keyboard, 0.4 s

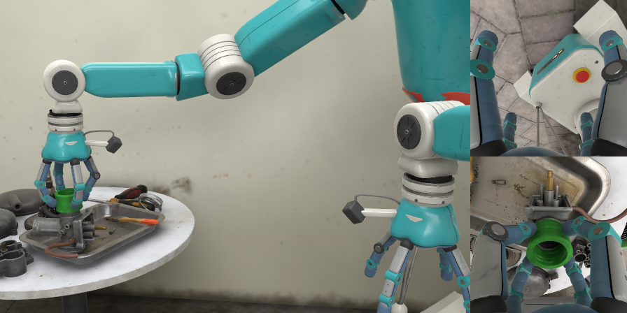R -305 295 850, -5 100 0, -77 -4 -63, 41, tips 0 -27 123, 28 0 122, 0 28 123, -27 0 122. L 236 329 575, 0 100 0, -63 0 78, 126, tips 0 73 123, 73 0 123, 0 -73 123, -73 0 123. Camera 396, 0 25 97, 100 0 0

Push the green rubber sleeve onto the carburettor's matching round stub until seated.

R> f17 s1 x16 thumb 0 5 -2 index -7 0 -3 middle 0 -7 -4 ring 7 0 -4
